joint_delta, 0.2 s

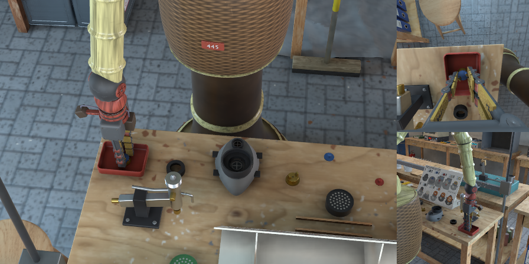R joints 21 36 48 83 0 13 -116, 498 -180 31, 0 0 -100, -100 -8 0, 26. Torso joints 430. Camera 1411 260 1405, -59 -15 -79, -21 98 -4

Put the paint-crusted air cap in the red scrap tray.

R499500499499500502500516
